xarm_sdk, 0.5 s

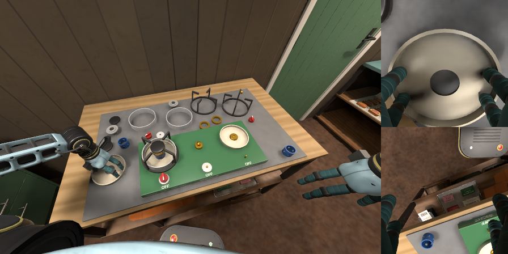R 274 -348 219, -1 0 -100, 0 100 0, 112, tips 19 -66 131, 19 66 131, -19 66 131, -19 -66 131. L 335 391 26, 0 0 -100, -14 -99 0, 91, tips 18 54 132, 19 -53 131, -19 -53 132, -19 54 132. Base. Camera 128 9 611, 63 7 -77, 11 -99 0
right.set_servo_cartesian([274.2, -347.8, 219.4, 180.0, -0.4, 180.0])
right.set_gripper_position(850)
right.move_thumb(18.6, -65.9, 131.1)
right.move_index(18.6, 65.7, 131.2)
right.move_middle(-18.6, 65.7, 131.2)
right.move_ring(-18.6, -65.7, 131.2)
left.set_servo_cartesian([335.4, 390.7, 26.4, -179.9, 0.1, -8.2])
left.set_gripper_position(693)
left.move_thumb(18.1, 54.0, 131.5)
left.move_index(18.6, -53.2, 131.4)
left.move_middle(-18.6, -53.4, 131.6)
left.move_ring(-18.6, 54.0, 131.7)
base.move(0.0, 0.0, 0.0)

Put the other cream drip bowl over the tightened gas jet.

right.set_servo_cartesian([274.2, -347.7, 219.5, 180.0, -0.3, 180.0])
left.set_servo_cartesian([343.8, 370.8, 105.5, -179.9, 0.0, -10.3])
left.set_gripper_position(796)
left.move_thumb(18.1, 60.2, 130.5)
left.move_index(18.6, -61.1, 130.5)
left.move_middle(-18.6, -60.4, 130.6)
left.move_ring(-18.6, 59.1, 130.6)
base.move(0.0, 0.2, 0.0)
